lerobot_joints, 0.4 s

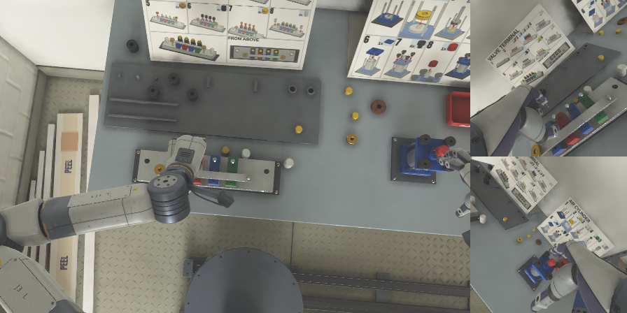R joints 87 95 -89 126 79 -53 17, 439 -373 233, 0 0 -100, 95 30 0, 96, tips 15 -12 123, 21 106 124, 4 106 125, -13 107 122, -28 104 102. L joints 66 58 -85 132 35 -75 75, 459 173 140, 0 0 -100, -100 10 0, 22, tips 15 -21 124, 15 -73 125, 7 -43 74, -10 -41 66, -21 -39 59. Torso joints 735. Camera 325 86 1078, 16 0 -99, 9 -100 1
{"right_j1.pos": 87.1, "right_j2.pos": 95.1, "right_j3.pos": -88.6, "right_j4.pos": 126.0, "right_j5.pos": 79.2, "right_j6.pos": -53.0, "right_j7.pos": 16.7, "right_grip.pos": 100, "right_thumb_x.pos": 15.0, "right_thumb_y.pos": -12.1, "right_thumb_z.pos": 123.1, "right_index_x.pos": 21.1, "right_index_y.pos": 105.7, "right_index_z.pos": 124.2, "right_middle_x.pos": 4.0, "right_middle_y.pos": 106.4, "right_middle_z.pos": 125.3, "right_ring_x.pos": -12.5, "right_ring_y.pos": 106.8, "right_ring_z.pos": 121.6, "right_little_x.pos": -28.1, "right_little_y.pos": 104.4, "right_little_z.pos": 102.2, "left_j1.pos": 65.8, "left_j2.pos": 57.5, "left_j3.pos": -84.7, "left_j4.pos": 132.3, "left_j5.pos": 34.6, "left_j6.pos": -75.5, "left_j7.pos": 74.7, "left_grip.pos": 23, "left_thumb_x.pos": 15.1, "left_thumb_y.pos": -20.9, "left_thumb_z.pos": 124.0, "left_index_x.pos": 14.9, "left_index_y.pos": -73.2, "left_index_z.pos": 125.2, "left_middle_x.pos": 6.6, "left_middle_y.pos": -43.2, "left_middle_z.pos": 73.7, "left_ring_x.pos": -9.9, "left_ring_y.pos": -40.6, "left_ring_z.pos": 65.7, "left_little_x.pos": -21.0, "left_little_y.pos": -38.8, "left_little_z.pos": 59.2, "t1.pos": 734.9}

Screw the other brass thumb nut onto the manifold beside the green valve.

{"right_j1.pos": 87.0, "right_j2.pos": 95.2, "right_j3.pos": -88.6, "right_j4.pos": 126.0, "right_j5.pos": 79.2, "right_j6.pos": -52.8, "right_j7.pos": 16.7, "right_grip.pos": 100, "right_thumb_x.pos": 14.9, "right_thumb_y.pos": -12.0, "right_thumb_z.pos": 123.1, "right_index_x.pos": 21.1, "right_index_y.pos": 105.6, "right_index_z.pos": 124.3, "right_middle_x.pos": 3.9, "right_middle_y.pos": 106.3, "right_middle_z.pos": 125.3, "right_ring_x.pos": -12.6, "right_ring_y.pos": 106.7, "right_ring_z.pos": 121.6, "right_little_x.pos": -28.1, "right_little_y.pos": 104.3, "right_little_z.pos": 102.2, "left_j1.pos": 68.0, "left_j2.pos": 36.4, "left_j3.pos": -86.4, "left_j4.pos": 120.4, "left_j5.pos": 34.5, "left_j6.pos": -79.1, "left_j7.pos": 74.1, "left_grip.pos": 24, "left_thumb_x.pos": 14.8, "left_thumb_y.pos": -20.7, "left_thumb_z.pos": 124.0, "left_index_x.pos": 14.9, "left_index_y.pos": -73.7, "left_index_z.pos": 125.2, "left_middle_x.pos": 6.6, "left_middle_y.pos": -43.2, "left_middle_z.pos": 73.7, "left_ring_x.pos": -9.9, "left_ring_y.pos": -40.7, "left_ring_z.pos": 65.6, "left_little_x.pos": -20.7, "left_little_y.pos": -38.8, "left_little_z.pos": 59.3, "t1.pos": 735.2}
